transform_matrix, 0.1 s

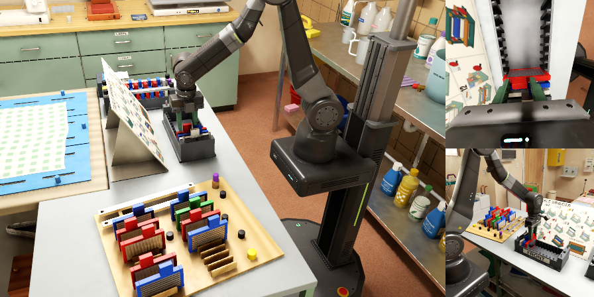R 478 -178 943, 0 0 -100, -100 -3 0, 42. Base. Camera 730 931 1630, -27 -78 -57, -95 31 3
matrix: 0.026 -1.000 -0.003 0.478 -1.000 -0.026 -0.003 -0.178 0.003 0.003 -1.000 0.943; gripper: 0.042
base: 0.000 0.000 0.000

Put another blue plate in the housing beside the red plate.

matrix: 0.026 -1.000 -0.003 0.478 -1.000 -0.026 -0.003 -0.178 0.002 0.003 -1.000 0.955
